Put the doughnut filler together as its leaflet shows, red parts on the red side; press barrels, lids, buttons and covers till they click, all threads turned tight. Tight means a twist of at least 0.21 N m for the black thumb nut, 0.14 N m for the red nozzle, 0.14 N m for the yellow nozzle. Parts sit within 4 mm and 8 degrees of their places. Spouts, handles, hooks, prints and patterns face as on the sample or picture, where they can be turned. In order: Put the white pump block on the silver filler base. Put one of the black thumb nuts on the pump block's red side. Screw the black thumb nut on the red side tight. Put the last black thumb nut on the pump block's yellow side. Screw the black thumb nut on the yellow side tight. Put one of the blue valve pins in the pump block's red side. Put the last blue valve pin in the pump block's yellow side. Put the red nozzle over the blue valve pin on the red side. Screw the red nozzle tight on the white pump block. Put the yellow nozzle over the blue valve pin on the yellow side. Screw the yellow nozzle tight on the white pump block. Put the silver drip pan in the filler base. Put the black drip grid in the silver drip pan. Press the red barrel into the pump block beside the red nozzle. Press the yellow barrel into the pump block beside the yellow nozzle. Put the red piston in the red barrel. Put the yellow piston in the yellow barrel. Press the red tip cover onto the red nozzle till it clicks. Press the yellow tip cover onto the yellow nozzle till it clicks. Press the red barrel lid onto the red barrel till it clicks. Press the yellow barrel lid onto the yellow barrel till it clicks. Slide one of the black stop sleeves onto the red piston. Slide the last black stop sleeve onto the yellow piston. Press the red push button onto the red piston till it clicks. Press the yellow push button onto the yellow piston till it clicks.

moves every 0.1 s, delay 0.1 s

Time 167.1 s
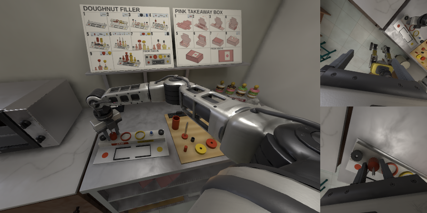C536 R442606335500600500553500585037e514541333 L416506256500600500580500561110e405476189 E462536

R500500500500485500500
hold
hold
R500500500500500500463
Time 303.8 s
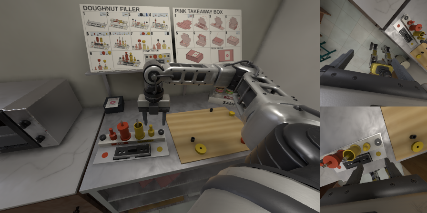C536 R500582331500600500600500498062e574532331 L416506256500600500580500561110e405476189 E462536

R546514494500503500500
R545514494500503499503
R545515494499503499500
R545517494499503500500
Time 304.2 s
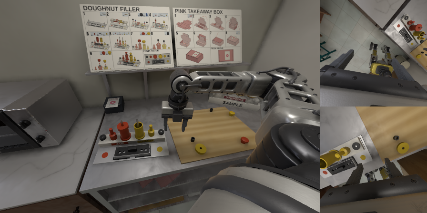C536 R520588328500600500600500494065e594533318 L416506256500600500580500561110e405476189 E462536

R545519494500503500500
R543520494500503499500
R540524495500503499500
R536528496500503500500
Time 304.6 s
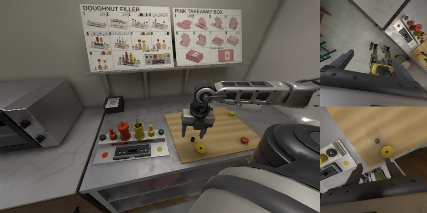C536 R539597325500600500599500489065e607531300 L416506256500600500580500561110e405476189 E462536

R525530497500503500500
R513528498
R505519500500501500500
R501509500
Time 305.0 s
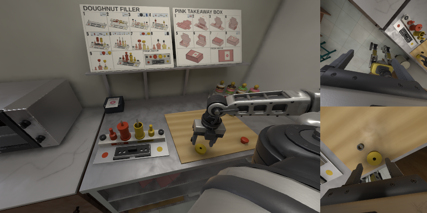C536 R548609324500600500599500486065e609529295 L416506256500600500580500561110e405476189 E462536

R500503500
hold
hold
R499504500
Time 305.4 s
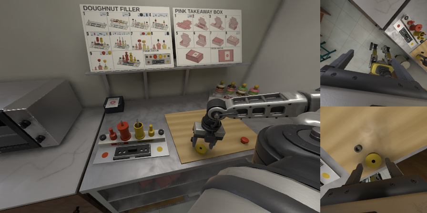C536 R548611324500600500599500486065e609529296 L416506256500600500580500561110e405476189 E462536

R499509500
R500513500
R500513499
R500510499
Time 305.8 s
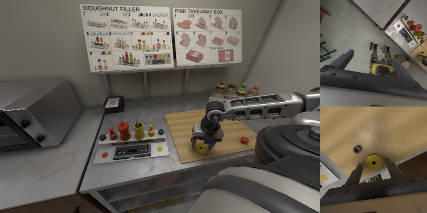C536 R548615324500600500599500486065e608529298 L416506256500600500580500561110e405476189 E462536

R500506500
hold
hold
R500500500500500500460
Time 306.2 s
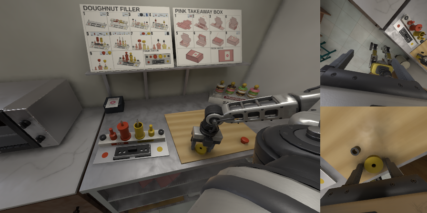C536 R548617324500600500599500486065e608529299 L416506256500600500580500561110e405476189 E462536

R500500500500500500460
R500500500500500500460
R500500500500500500490
R500500500500500500490
R500500500500500500490
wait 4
R496491501500501500500
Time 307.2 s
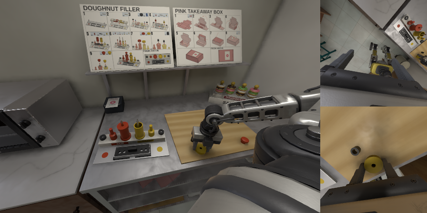C536 R548617324500600500599500486050e608529299 L416506256500600500580500561110e405476189 E462536

R490481502500503500500
R477476504500505499500
R465474507500506500500
R459474508500507500500
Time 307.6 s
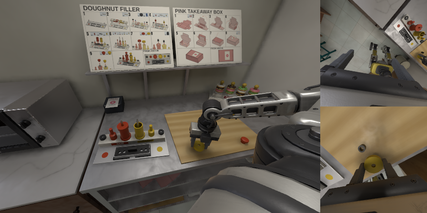C536 R541609325500600500598500480050e604531305 L416506256500600500580500561110e405476189 E462536

R458474508500508500500
R458474508500508500500e469503536
R458474508500508500500e467499534
R458475508500508500500e465497532
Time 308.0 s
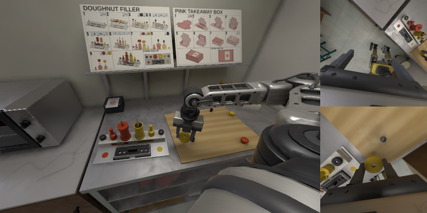C536 R523598329500600500595500469050e591535320 L416507256500600500580500561110e405476189 E462536

R459476508500508500500e463497529
R461477508500508500500e464495525
R463479507500507501500
R463479507500507501500
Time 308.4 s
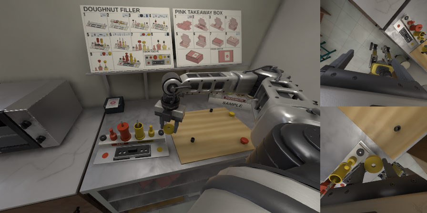C536 R505587332501600500590499457050e575532331 L416507256500600500580500561110e405477189 E462536

R463480507500508500500
R463481507501508500500
R463482507501508500500
R462484507500508501500
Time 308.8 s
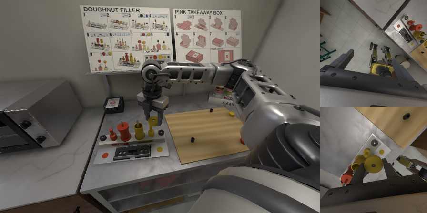C536 R489579335501600500585500447050e558529337 L416507256500600500580500561110e405477189 E462536

R464488507500507501500
R472497506500505500500
R482505504500504500500
R492509502
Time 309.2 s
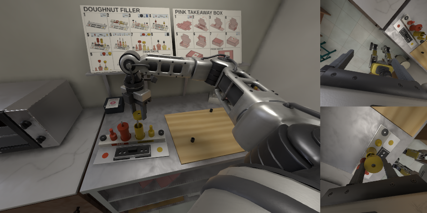C536 R475575338501600500579499439050e546528339 L416507256500600500580500561110e405477189 E462536

R498509500
R500507500
R500505500
hold
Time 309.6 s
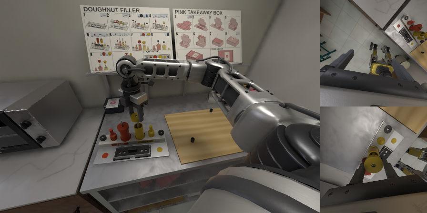C536 R474579338500600500579500438050e545530339 L416507256500600500580500561110e405477189 E462536

R500501500
hold
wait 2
R501501500
R501502500
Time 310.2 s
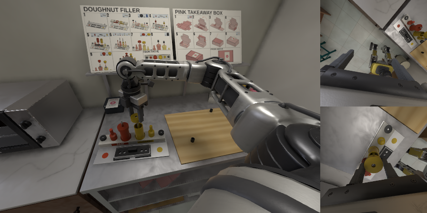C536 R474579338500600500579500438050e546530339 L416507256500600500580500561110e405477189 E462536

R501507500
R500511500
R500512500
R500510500
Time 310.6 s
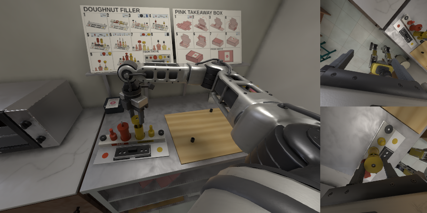C536 R474583338500600500579500438050e546532339 L416507256500600500580500561110e405477189 E462536

R500508500
R500506500
hold
R500501500
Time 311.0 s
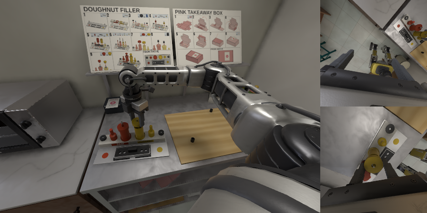C536 R474586339500600500579500438050e546533339 L416507256500600500580500561110e405477189 E462536

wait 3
R500501500
R500503500
R500509500
R500514500e501503500
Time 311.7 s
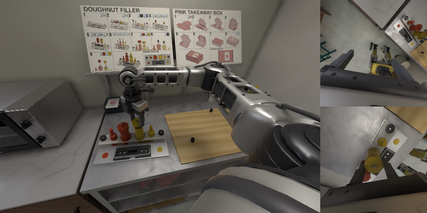C536 R474587339500600500579500438050e546534339 L416507256500600500580500561110e405477189 E462536

R500515500e501502500
R500513500
R500511500
R500512500
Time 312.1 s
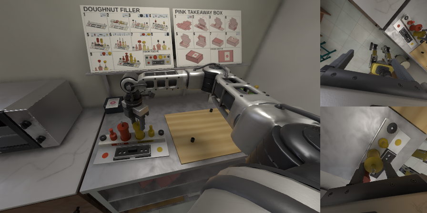C536 R474592339500600500579500438050e546534339 L416507256500600500580500561110e405477189 E462536

R500513500500500500500
hold
hold
R500507500
R500502500
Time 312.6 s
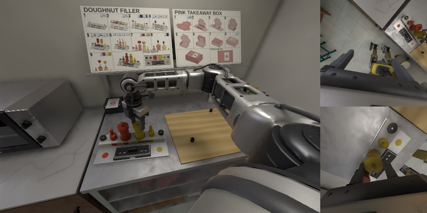C536 R474592339500600500579500438050e546534339 L416507256500600500580500561110e405477189 E462536

R499499500
R499497500
R499496500
hold
hold
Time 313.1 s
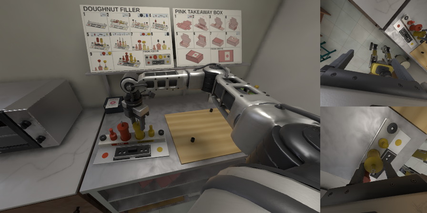C536 R474592338500600500579500438050e546534338 L416507256500600500580500561110e405477189 E462536

R499498500
R499500500500500500512
hold
hold
hold
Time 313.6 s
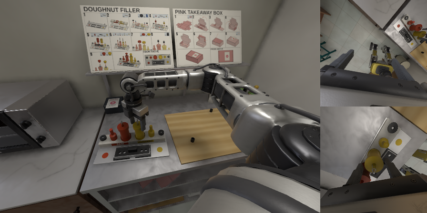C536 R474592339500600500579500438062e546534339 L416507256500600500580500561110e405476189 E462536

hold
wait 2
R501490500500499500500
R502478500500496500500
R506470500500492500500
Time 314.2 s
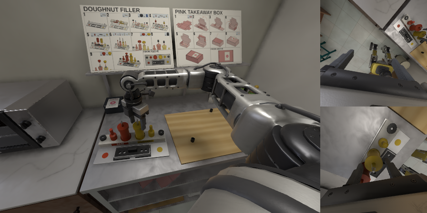C536 R474587339500600500580500440062e546532339 L416507256500600500580500561110e405477189 E462536

R513469499500489500500
R524478499500488500500
R534492500500487500496
R539504500500487500500
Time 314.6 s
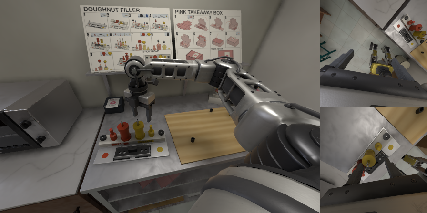C536 R484578338500600501590501456058e556529337 L416507256500600500580500561110e405477189 E462536

R540513499499487499495
R543520499500487499500
R547523500500487500496
R549524499500487500500
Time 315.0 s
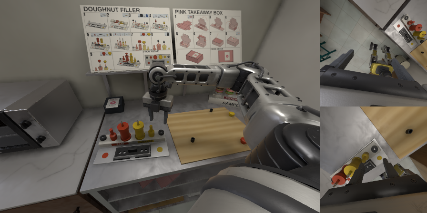C536 R503586338500600500597500474049e575533331 L416507256500600500580500561110e405477189 E462536

R549524499500487499495
R549525499500487499500
R549525499500487500495
R548525499500486500500
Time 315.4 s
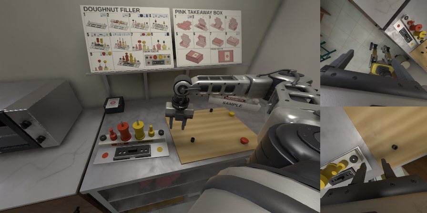C536 R525597337500600500600500494039e594534318 L416507256500600500580500561110e405477189 E462536

R546525499500487500496
R537525500500490500500
R526524500500492499500
R513516500
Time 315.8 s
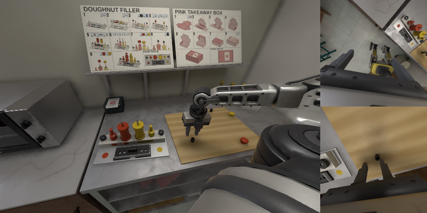C536 R541608337500600500599500510035e603532307 L416507256500600500580500561110e405477189 E462536

R504508500500499500500
hold
R500501500500500500497
R499500501500500500497
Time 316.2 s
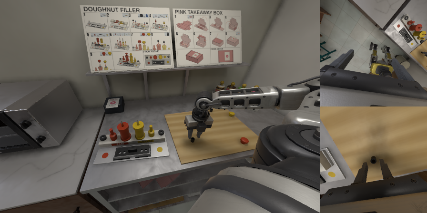C536 R542610337500600500599500512034e604532306 L416507256500600500580500561110e405477189 E462536

hold
R500499500
hold
hold
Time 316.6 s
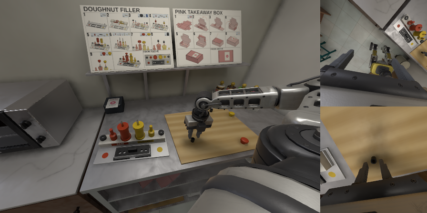C536 R542610337500600500599500512032e603532306 L416507256500600500580500561110e405477189 E462536

hold
R500506500
R500512500
R500515500
R500515500
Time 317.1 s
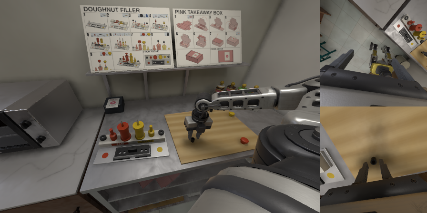C536 R542613337500600500599500511032e603533308 L416507256500600500580500561110e405477189 E462536

R500511500
R500506500
R500503500
hold
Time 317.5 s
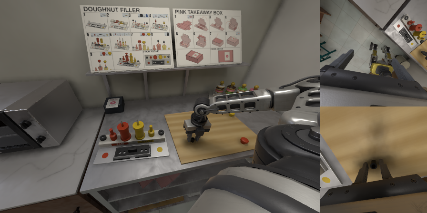C536 R542617337500600500599500512032e602533309 L416507256500600500580500561110e405477189 E462536

hold
R500500500500500500468
hold
hold
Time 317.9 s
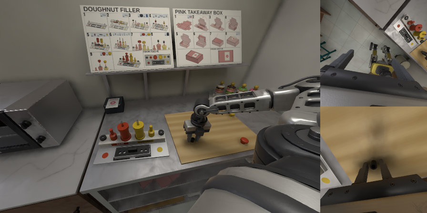C536 R542617337500600500599500512018e602533309 L416507256500600500580500561110e405477189 E462536

hold
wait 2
R499489500
R495477500
R485470500
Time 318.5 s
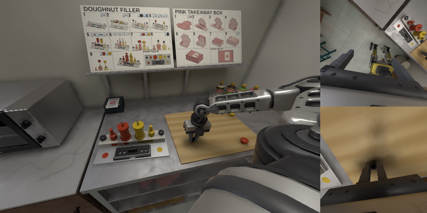C536 R542614337500600500599500511017e602533308 L416507256500600500580500561110e405477189 E462536

R474467500
R466469500
R461472499
R459475499e472501530
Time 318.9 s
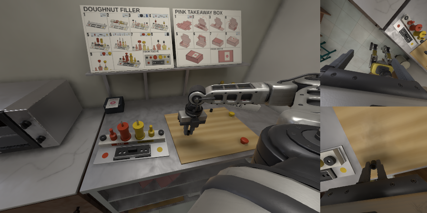C536 R530600337500600500599500512017e596534316 L416507256500600500580500561110e405477189 E462536

R458477500e467499530
R457479500e463497529
R457480500
R456480500
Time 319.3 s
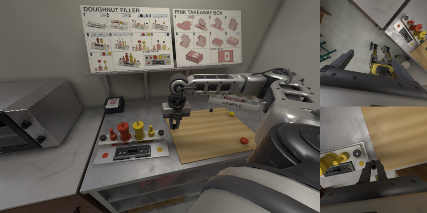C536 R511590337500600500599500512017e580533328 L416507256500600500580500561110e405477189 E462536

R455481499
R454481500
R453482500
R452481499
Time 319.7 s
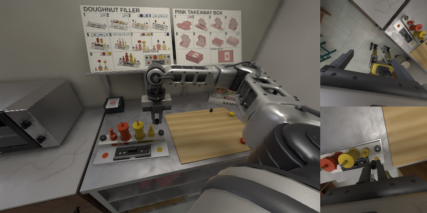C536 R491582337500600500599500511017e560531336 L416507256500600500580500561110e405477189 E462536

R452481500e452487507
R455483500e455489504
R459486500e460493501
R461492499e461493498
